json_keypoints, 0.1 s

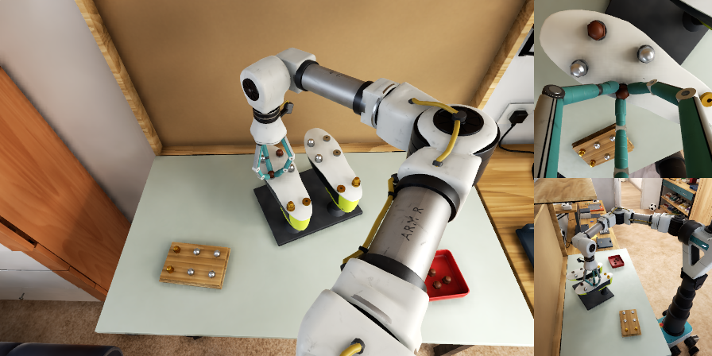R 576 -280 181, 0 0 -100, -98 -18 0, 13, tips 0 -13 199, 8 8 199, -14 4 199. Camera 39 -208 852, 61 -6 -79, -19 -98 -7
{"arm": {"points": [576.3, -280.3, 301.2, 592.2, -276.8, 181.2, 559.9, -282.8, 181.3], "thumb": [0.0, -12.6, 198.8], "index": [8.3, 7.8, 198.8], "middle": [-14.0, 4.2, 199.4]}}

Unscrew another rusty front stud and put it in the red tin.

{"arm": {"points": [576.0, -278.7, 301.8, 582.6, -271.0, 181.8, 569.2, -285.7, 181.8], "thumb": [0.0, -4.6, 196.8], "index": [2.1, -0.1, 195.7], "middle": [-0.9, -0.2, 195.4]}}
